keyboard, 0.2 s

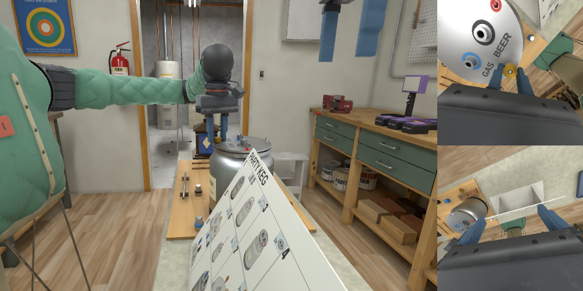R 176 -34 374, 0 100 0, -2 0 -100, 110. L -3 172 686, 0 100 1, -90 0 -44, 28. Base. Camera 1189, 0 27 96, 100 -1 0

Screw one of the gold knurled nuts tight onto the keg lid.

L> z10
